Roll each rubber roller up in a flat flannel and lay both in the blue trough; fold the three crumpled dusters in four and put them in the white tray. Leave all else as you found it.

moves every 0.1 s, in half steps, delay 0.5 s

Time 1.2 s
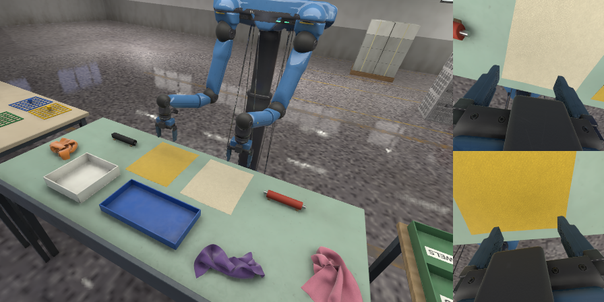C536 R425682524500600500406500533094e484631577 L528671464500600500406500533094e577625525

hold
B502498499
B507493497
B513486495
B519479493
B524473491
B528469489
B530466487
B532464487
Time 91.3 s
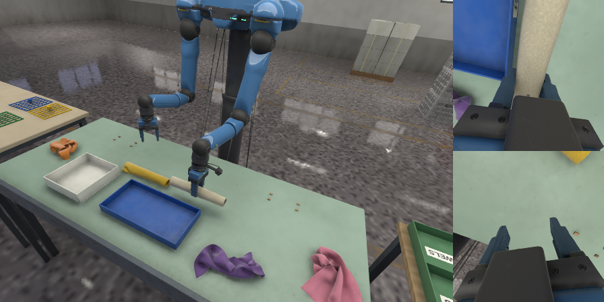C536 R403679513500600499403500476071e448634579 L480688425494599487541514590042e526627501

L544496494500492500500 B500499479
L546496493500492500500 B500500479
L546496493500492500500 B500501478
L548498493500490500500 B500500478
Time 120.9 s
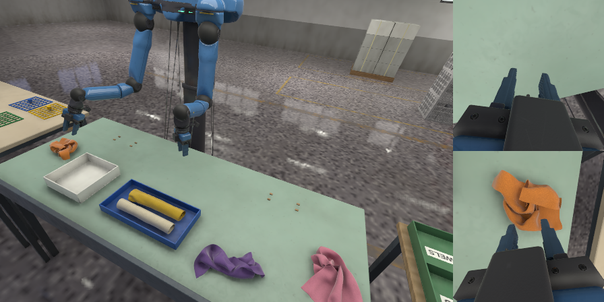C536 R288679517461590479408463514042e362629591 L456674481500600500442500582040e476633556

R501514479514476523500
R500512481513480521500
R501506489508488512500
R501500496
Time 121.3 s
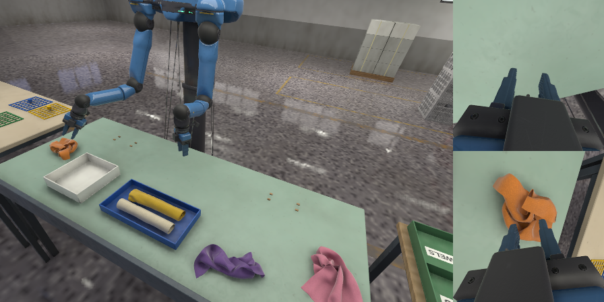C536 R288683513451585479414450496036e363629590 L456674481500600500442500582040e476633556

hold
R500500500500500500500
R498502501
R491508499
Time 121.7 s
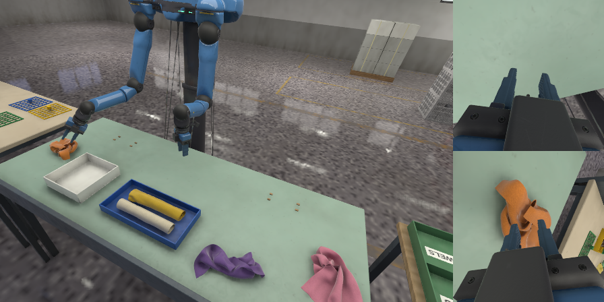C536 R288686508441578478427437474032e365628588 L456674481500600500442500582040e476633556

R484516497
R482522495
R480526496
R480524496
R482522495
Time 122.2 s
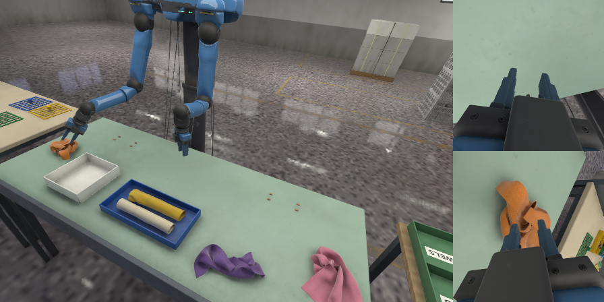C536 R288686508441577478427437473032e365628588 L456674481500600500442500582040e476633556

R483522493
R483520493
R485518494
R491514497
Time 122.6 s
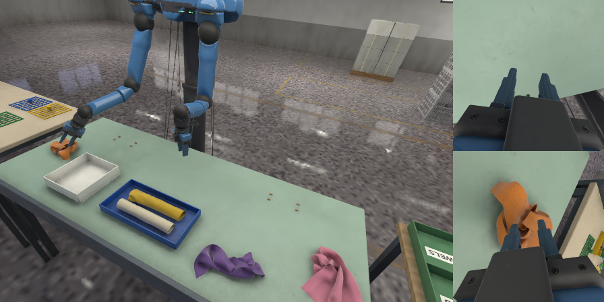C536 R283692507441577478427437473032e362627585 L456674481500600500442500582040e476633556

R496506499
R498502501
hold
hold
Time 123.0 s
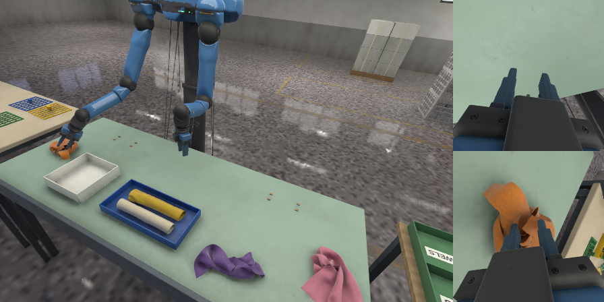C536 R279697505441577478427437473032e357624580 L456674481500600500442500582040e476633556

hold
R500500500500500500494
hold
hold
hold
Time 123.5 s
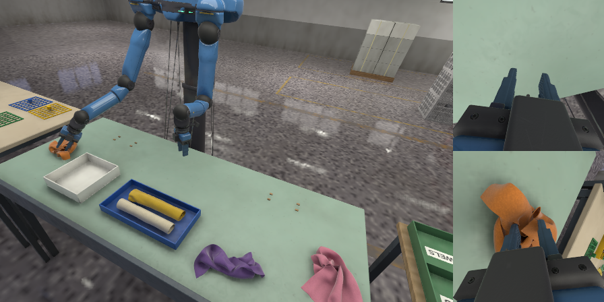C536 R278698505441577478427437473032e356622578 L456674481500600500442500582040e476633556

hold
hold
R500498500500500500494
hold
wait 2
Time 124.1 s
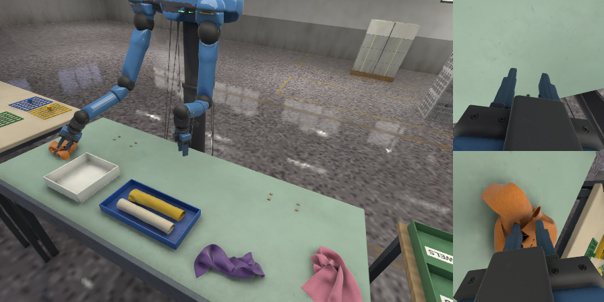C536 R278698505441577478427437473026e356622578 L456674481500600500442500582040e476633556

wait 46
R500500500500500500493
hold
hold
R501500502500500500504
hold
hold
R500498500500500500496
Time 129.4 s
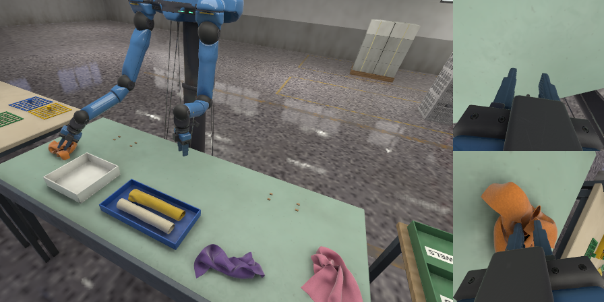C536 R278698505441577478427437473020e356622578 L456674481500600500442500582040e476633556

hold
hold
R500500500500500500495
R500500500500500500497
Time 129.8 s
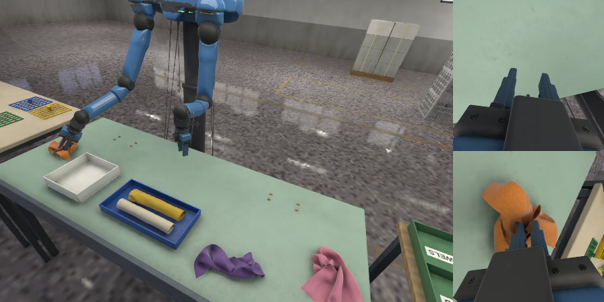C536 R278698505441577478427437473013e356622578 L456674481500600500442500582040e476633556

hold
R500500500500500500506
hold
hold
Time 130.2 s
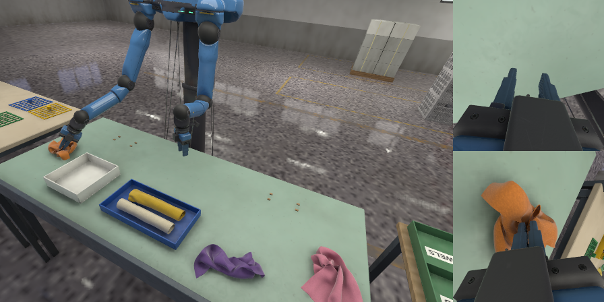C536 R278698505441577478427437473007e356622578 L456674481500600500442500582040e476633556

hold
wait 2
R500498500500500500495
hold
hold
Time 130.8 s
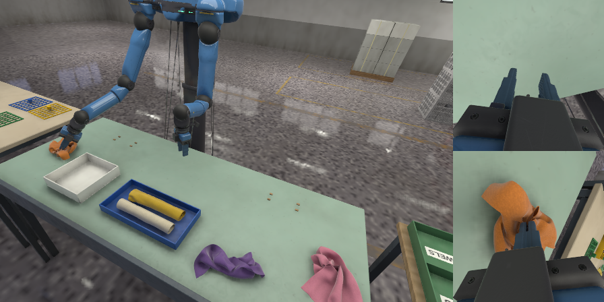C536 R278698505441577478427437473002e356622578 L456674481500600500442500582040e476633556

hold
hold
hold
hold
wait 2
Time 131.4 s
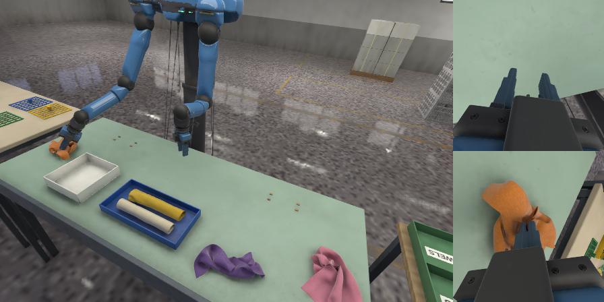C536 R278698505441577478427437473002e356622578 L456674481500600500442500582040e476633556

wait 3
R501484504498498501500
R502468506498496501500
R501460508498496501500
R500454506498494501500
R501452508497494499500
R501450508497494499500
R501446508498492501500
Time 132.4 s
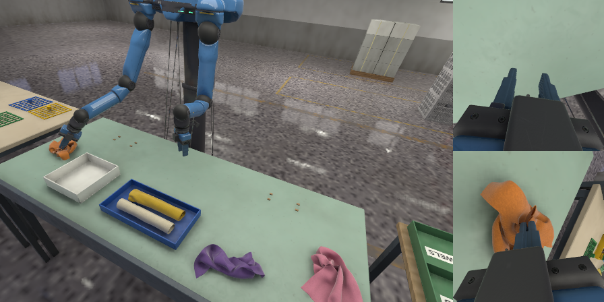C536 R278696505441577477428437473002e356623579 L456674481500600500442500582040e476633556

R501444508498492501500
R501440508496490499500
R504438511496490499500
R504434511494488502500
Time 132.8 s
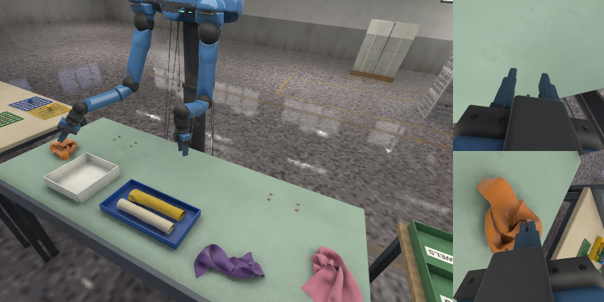C536 R278685507442577473428436471002e359626585 L456674481500600500442500582040e476633556

R504430511495488504500
R504426513493486504500
R505424515492484502500
R507422515492484502500
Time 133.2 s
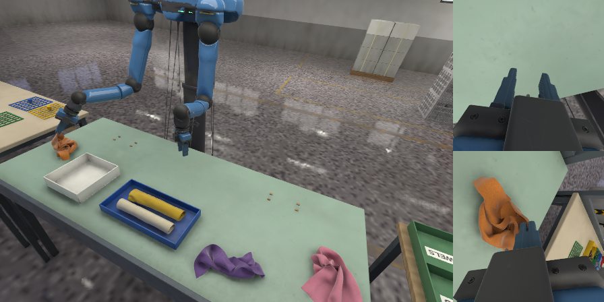C536 R279674509444577468430436468002e361628590 L456674481500600500442500582040e476633556

R506420513491484505500
R507422515492484507500
R507422515494484506500
R509422514494484506500
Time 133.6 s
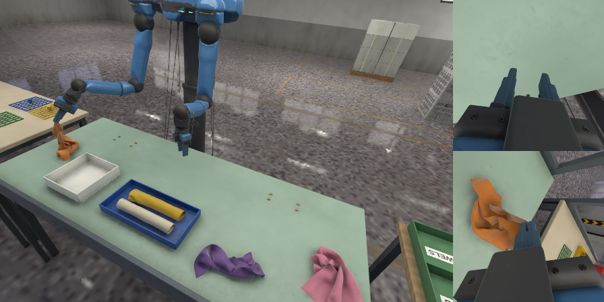C536 R280657512447573458436432464002e363630594 L456674481500600500442500582040e476633556

R509422514494484506500
R514420510496484506500
R521414508496482508500
R534410502497480509500
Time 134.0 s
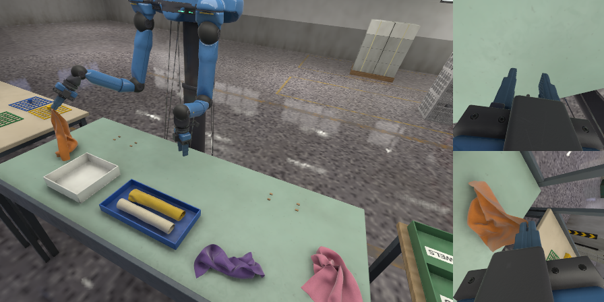C536 R281639515450568447443428461002e364631597 L456674481500600500442500582040e476633556

R544408498497480509500
R553414495497482509500
R558422492499482509500
R559440487498486507500
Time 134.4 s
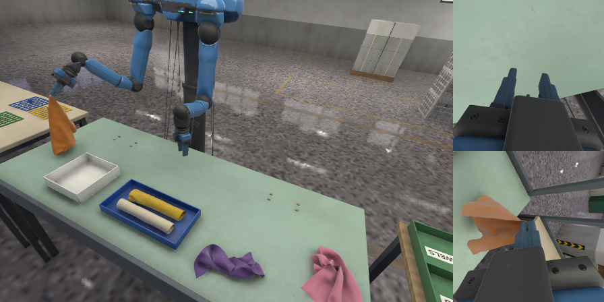C536 R284624518453564440450424458002e361630597 L456674481500600500442500582040e476633556

R559460487499490504500
R560478485501492502500
R561488482501494502500
R567494480501496502500
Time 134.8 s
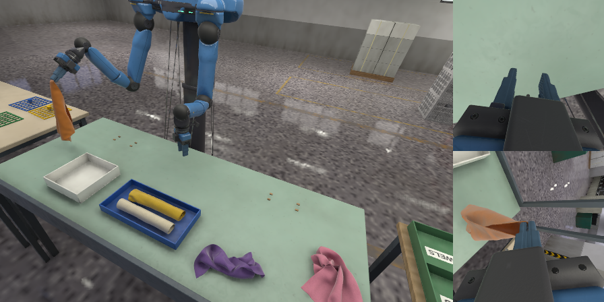C536 R295602518459559431464419453002e358628593 L456674481500600500442500582040e476633556

R575496478500496500500
R580496474500496500500
R583496471501496502500
R587496470
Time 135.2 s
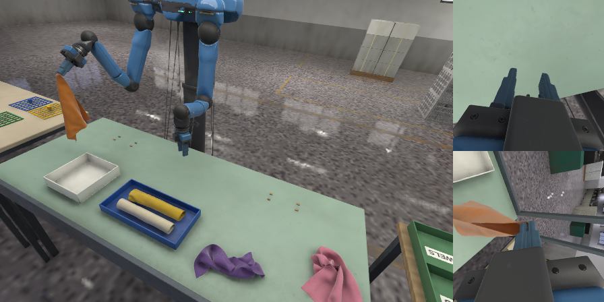C536 R308594514462558428470418450002e358627589 L456674481500600500442500582040e476633556

R589496469500496500500
R588496467
R588496467500498500500
R586498468
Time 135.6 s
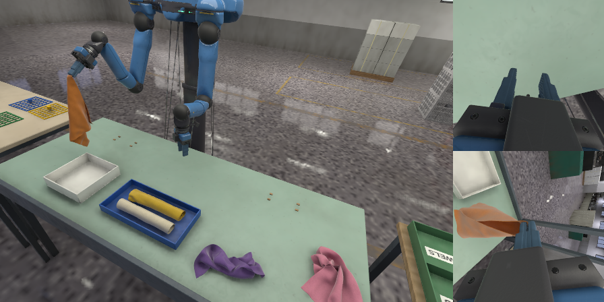C536 R325593509463558427472418449002e365628587 L456674481500600500442500582040e476633556

R584498468500498500500
R581498470501496502500
R575498471
R567498474
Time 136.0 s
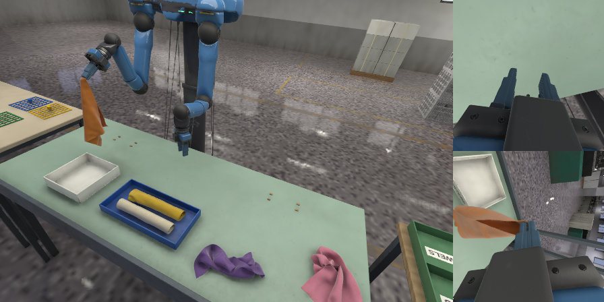C536 R342592503464558427474418449002e373628584 L456674481500600500442500582040e476633556

R560498478
R551498481500498500500
R541498484
R523498493
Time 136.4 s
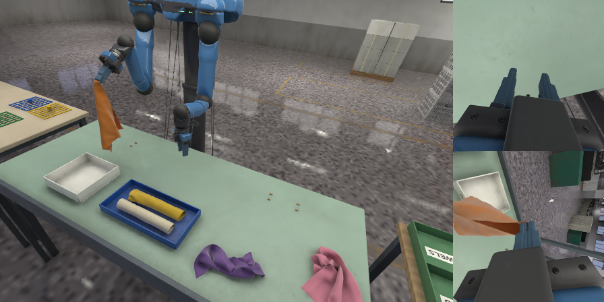C536 R363592495465558426475418448002e382627580 L456674481500600500442500582040e476633556

hold
hold
hold
R500500500
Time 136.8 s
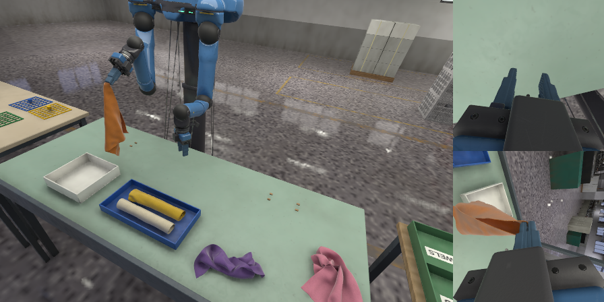C536 R375592490465558426475418448002e388625576 L456674481500600500442500582040e476633556

hold
hold
hold
hold
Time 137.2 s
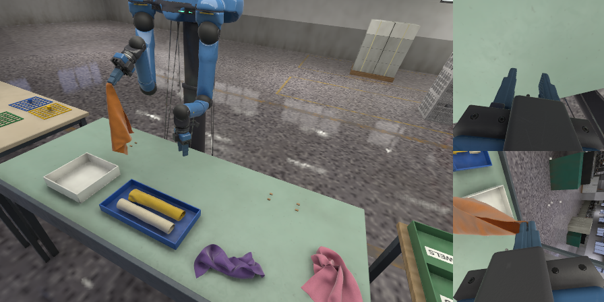C536 R377592490465558426475418448002e389625576 L456674481500600500442500582040e476633556

hold
hold
hold
hold
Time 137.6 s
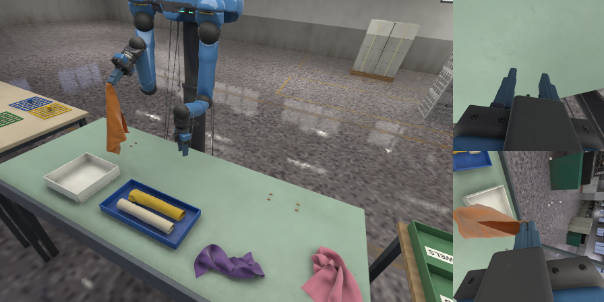C536 R377592490465558426476418448002e389625576 L456674481500600500442500582040e476633556

hold
hold
hold
hold
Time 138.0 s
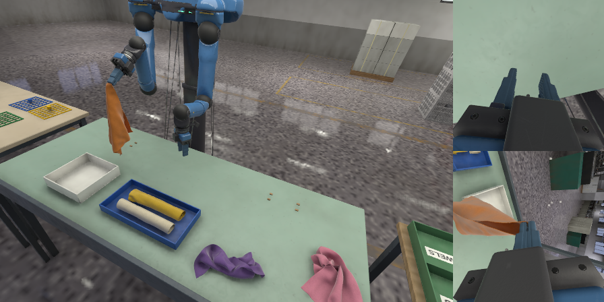C536 R377592490465558426475418448002e389625576 L456674481500600500442500582040e476633556

hold
hold
hold
hold
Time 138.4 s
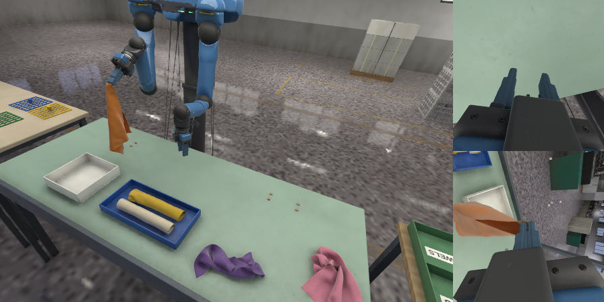C536 R377592490465558426475418448002e389625576 L456674481500600500442500582040e476633556

hold
hold
hold
hold
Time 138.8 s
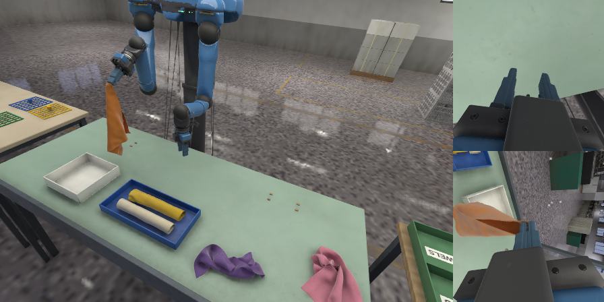C536 R377592490465558426475418448002e389625576 L456674481500600500442500582040e476633556

hold
hold
hold
hold
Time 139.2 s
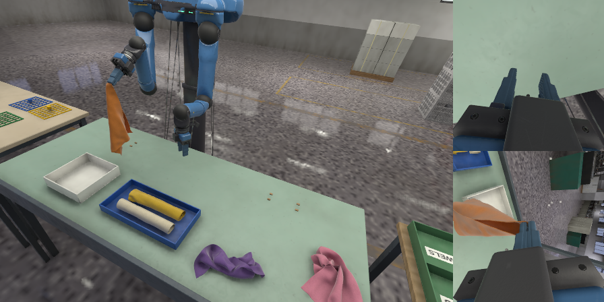C536 R377592490465558426475418448002e389625576 L456674481500600500442500582040e476633556

hold
hold
hold
hold
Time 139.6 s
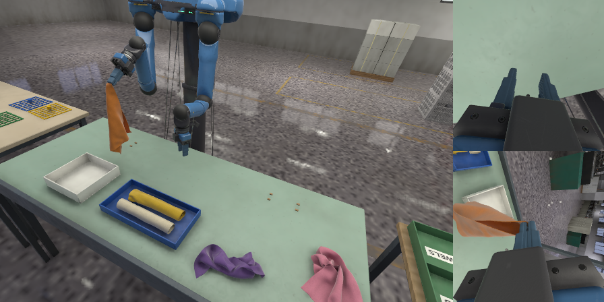C536 R377592490465558426475418448002e389625576 L456674481500600500442500582040e476633556

hold
hold
hold
hold
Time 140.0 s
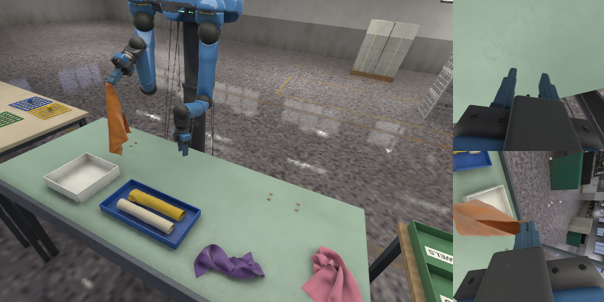C536 R377592490465558426475418448002e389625576 L456674481500600500442500582040e476633556

hold
hold
hold
hold
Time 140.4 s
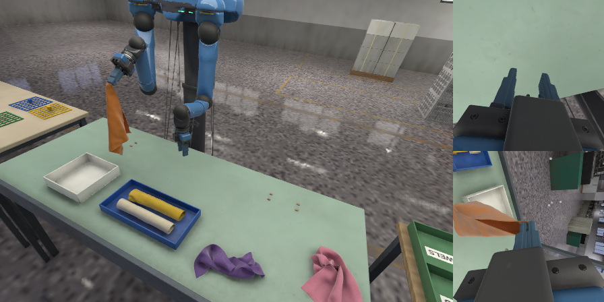C536 R377592490465558426475418448002e389625576 L456674481500600500442500582040e476633556

hold
hold
hold
hold
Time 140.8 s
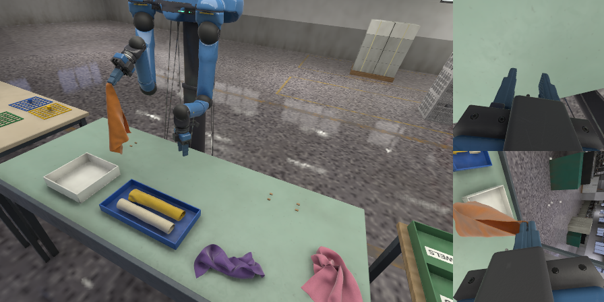C536 R377592490465558426475418448002e389625576 L456674481500600500442500582040e476633556

hold
hold
hold
hold
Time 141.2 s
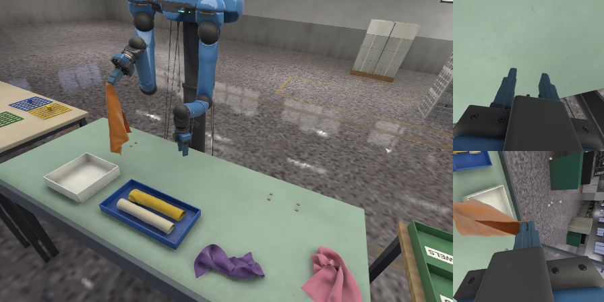C536 R377592490465558426475418448002e389625576 L456674481500600500442500582040e476633556

hold
hold
hold
hold
hold
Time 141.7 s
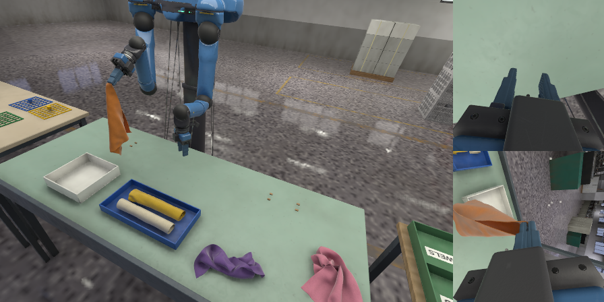C536 R377592490465558426475418448002e389625576 L456674481500600500442500582040e476633556

hold
hold
hold
hold
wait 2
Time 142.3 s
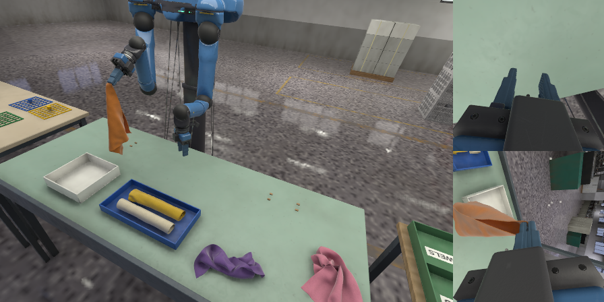C536 R377592490465558426475418448002e389625576 L456674481500600500442500582040e476633556

hold
hold
hold
hold
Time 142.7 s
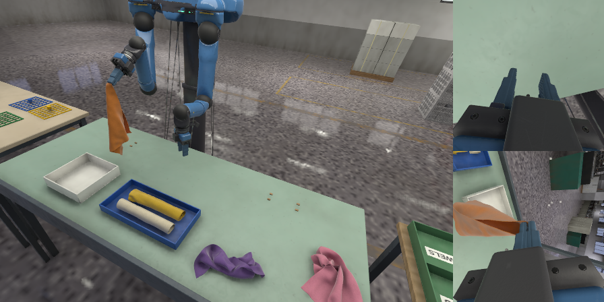C536 R377592490465558426475418448002e389625576 L456674481500600500442500582040e476633556

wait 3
L482492502503510510500
L464486505509520520500
L458482505510522524500
L458482507509522527500
L458482505507522527500
L458482505506522525500
L458482507506522525500
L458482507505522528500
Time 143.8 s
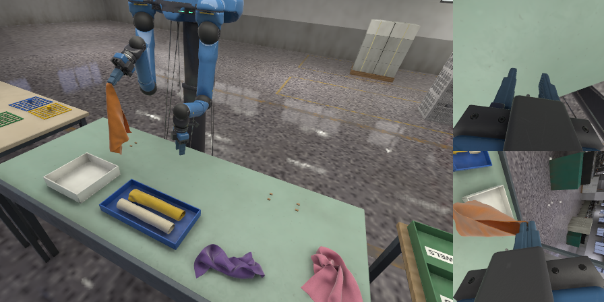C536 R377592490465558426475418448002e389625576 L451672481490599505451491587040e476633554

L458480505503520528500
L458480505503520528500
L459480505501520529500
L459480505501518529500
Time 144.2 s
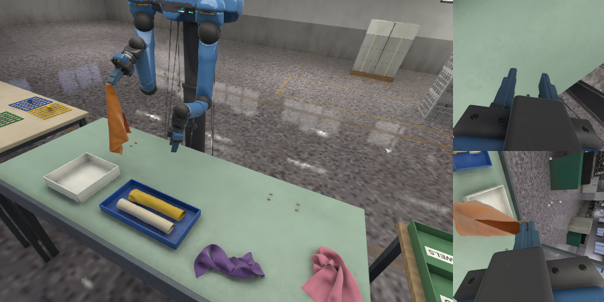C536 R377592490465558426476418448002e389625576 L441668483473595513469479593040e475632551

L459480505499518530500
L459480505499518530500
L460478507499516530500
L458478507498516532500
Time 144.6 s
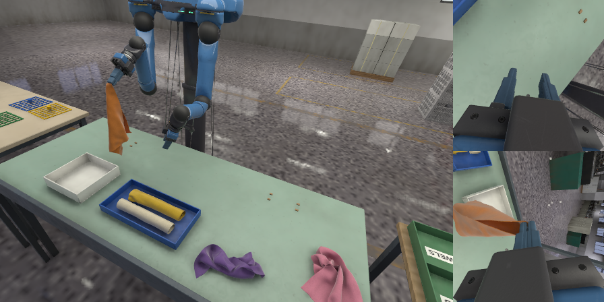C536 R377592490465558426475418448002e389625576 L433664484458588520488472595040e475632548

L459478505496516533500
L459478505495514531500
L459478505495512531500
L461478504495512531500
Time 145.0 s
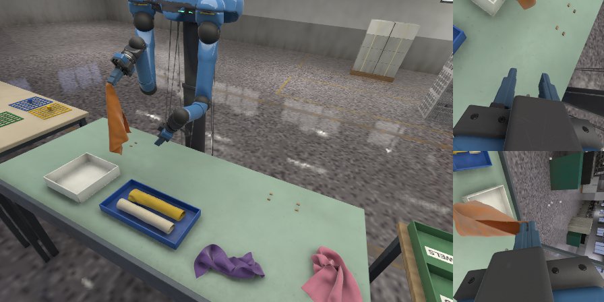C536 R377592490465558426475418448002e389625576 L424660485442577527508472596040e474631545

L461478504493512532500
L461478504493510532500
L461476504492510534500
L466478505493508532500
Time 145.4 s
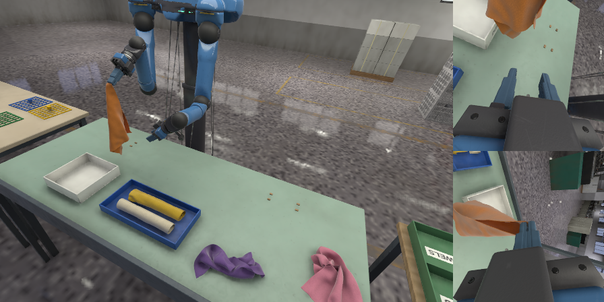C536 R377592490465558426475418448002e389625576 L413655486428560534527480594040e474630544

L480486502495504518500
hold
hold
L501500502
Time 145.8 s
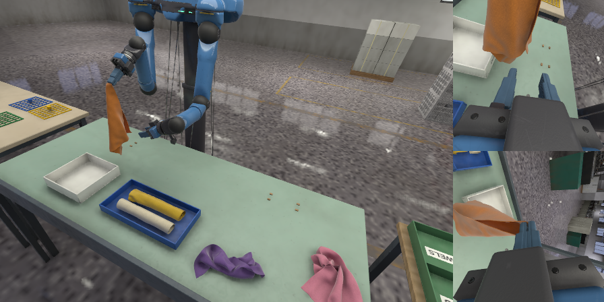C536 R377592490465558426475418448002e389625576 L405650487418543538539493592040e473630542

hold
hold
hold
L501502502
hold
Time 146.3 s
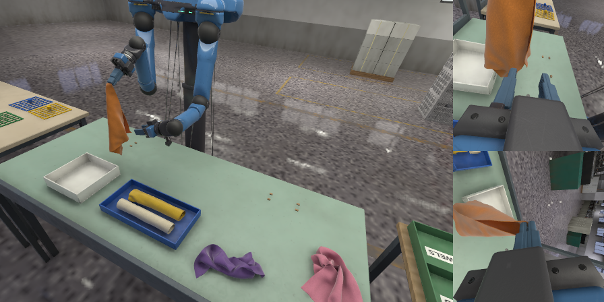C536 R377592490465558426475418448002e389625576 L401647487415535539542500591040e472630541

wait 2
L487506506500500500497
L473514515500500500494
L464520520
L463522521500500500492
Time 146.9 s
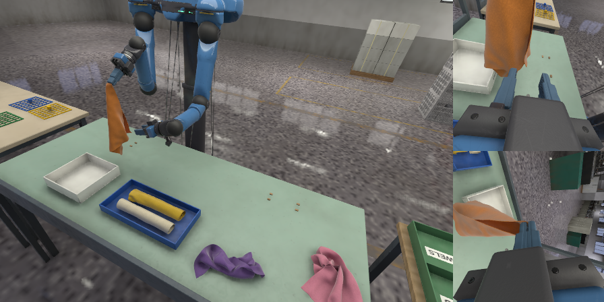C536 R377592490465558426475418448002e389625576 L401648488415535539542500591040e472630542

L464520520
L470516516
L475512512
L478510511
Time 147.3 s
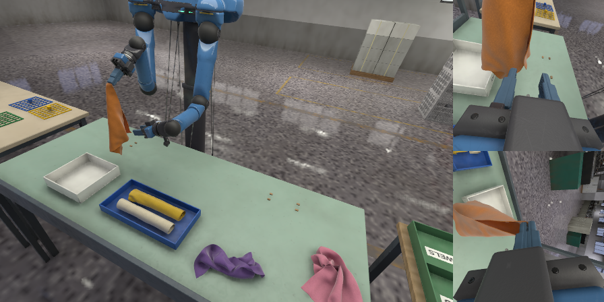C536 R377592490465558426476418448002e389625576 L397650490415535539542500591040e471630543

L482508510
L484506509
L485504507
L489504506
